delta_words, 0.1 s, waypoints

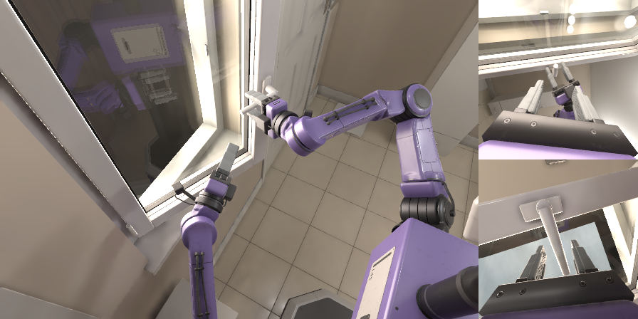R 30 585 598, -57 25 78, 10 97 -24, 50. L -29 608 444, 35 -20 92, 19 -94 -28, 57. Camera 1901, -1 82 57, 100 1 0

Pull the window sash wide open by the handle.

R right 5 up 2 near 7 ccw 1 open 6 L right 3 up 1 away 5 tipright 1
